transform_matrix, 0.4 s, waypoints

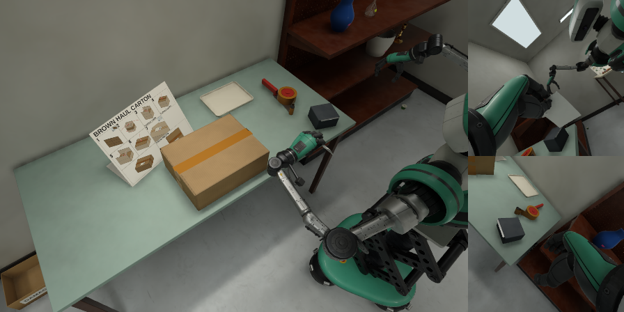R 497 -277 299, 1 0 -100, 97 26 1, 62, tips 15 8 124, 21 85 125, 4 85 125, -12 86 122, -27 88 109. L 419 252 271, -3 -87 -50, 4 50 -87, 0, tips 16 -46 122, 22 -55 125, 3 -55 125, -12 -47 119, -28 -52 109. Base. Camera 86 940 1104, 47 -37 -80, -61 -79 1
right matrix: -0.258 0.966 0.014 0.497 0.966 0.258 0.004 -0.277 0.001 0.015 -1.000 0.299; gripper: 0.062; thumb: 0.015 0.008 0.124; index: 0.021 0.085 0.125; middle: 0.004 0.085 0.125; ring: -0.012 0.086 0.122; little: -0.027 0.088 0.109
left matrix: -0.999 0.042 -0.034 0.419 0.051 0.498 -0.866 0.252 -0.019 -0.866 -0.499 0.271; gripper: 0.000; thumb: 0.016 -0.046 0.122; index: 0.022 -0.055 0.125; middle: 0.003 -0.055 0.125; ring: -0.012 -0.047 0.119; little: -0.028 -0.052 0.109
base: 0.000 0.000 0.000

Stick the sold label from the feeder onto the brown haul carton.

right matrix: -0.258 0.966 0.014 0.498 0.966 0.258 0.004 -0.277 0.000 0.014 -1.000 0.299; gripper: 0.063
left matrix: -0.995 0.060 -0.082 0.416 0.101 0.503 -0.858 0.262 -0.010 -0.862 -0.506 0.270; thumb: 0.019 -0.074 0.107; index: 0.019 -0.035 0.116; middle: 0.004 -0.044 0.119; little: -0.028 -0.053 0.109
